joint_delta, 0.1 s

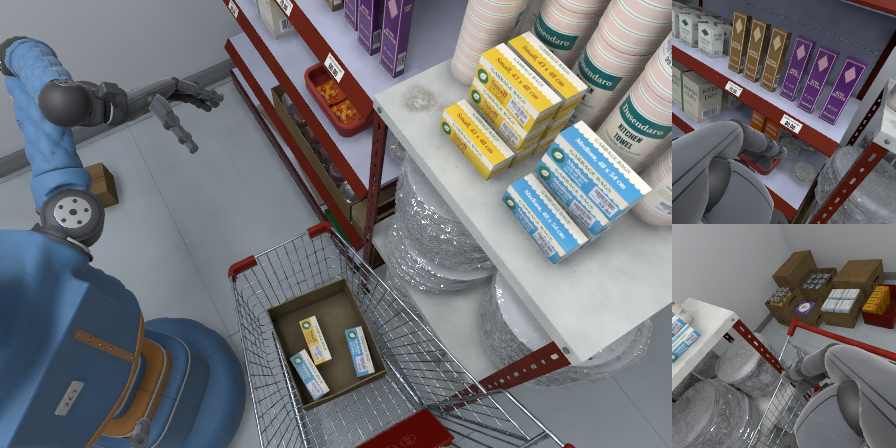R joints 115 31 -48 94 -90 89 -68, 510 -55 1329, 0 88 -48, 91 -19 -36, 96, tips 17 -13 122, 29 106 124, 6 107 125, -18 107 121. L joints 70 130 -5 140 99 -92 138, 303 453 1236, 77 -4 -63, 5 -99 12, 96, tips 17 13 122, 29 -106 124, 6 -107 125, -18 -107 121. Torso joints 276. Camera 690 -5 1948, -13 41 -90, 97 26 -2

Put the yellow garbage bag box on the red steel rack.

R517497506497506511505500 L514517503490517504483500 T488
